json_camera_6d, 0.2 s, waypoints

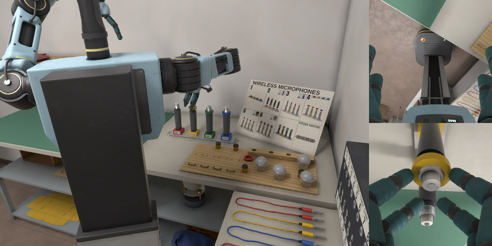R 27 -96 1402, -22 85 47, -29 40 -87, 36, tips 18 -25 131, 19 27 132, -19 15 129, -19 -15 129. L -335 -355 1109, 6 91 40, 99 -11 11, 112, tips 19 66 131, 19 -66 131, -19 -66 131, -19 66 131. Base. Camera 1441, -6 -91 -40
{"right": {"position": [0.027, -0.096, 1.402], "rotation": [0.930, 0.332, -0.161, -0.294, 0.403, -0.867], "gripper": 0.036, "thumb": [0.018, -0.025, 0.131], "index": [0.019, 0.027, 0.132], "middle": [-0.019, 0.015, 0.129], "ring": [-0.019, -0.015, 0.129]}, "left": {"position": [-0.335, -0.355, 1.109], "rotation": [-0.144, -0.390, 0.909, 0.988, -0.113, 0.108], "gripper": 0.112, "thumb": [0.019, 0.066, 0.131], "index": [0.019, -0.066, 0.131], "middle": [-0.019, -0.066, 0.131], "ring": [-0.019, 0.066, 0.131]}, "base": [0.000, 0.000, 0.000]}

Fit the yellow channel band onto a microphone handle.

{"right": {"position": [0.028, -0.091, 1.404], "rotation": [0.929, 0.332, -0.161, -0.294, 0.404, -0.866], "gripper": 0.021, "thumb": [0.018, -0.018, 0.130], "index": [0.019, 0.016, 0.129], "middle": [-0.019, 0.016, 0.129], "ring": [-0.019, -0.016, 0.129]}, "left": {"position": [-0.335, -0.355, 1.109], "rotation": [-0.145, -0.391, 0.909, 0.988, -0.114, 0.108], "gripper": 0.112, "thumb": [0.019, 0.066, 0.131], "index": [0.019, -0.066, 0.131], "middle": [-0.019, -0.066, 0.131], "ring": [-0.019, 0.066, 0.131]}, "base": [0.000, 0.000, 0.000]}
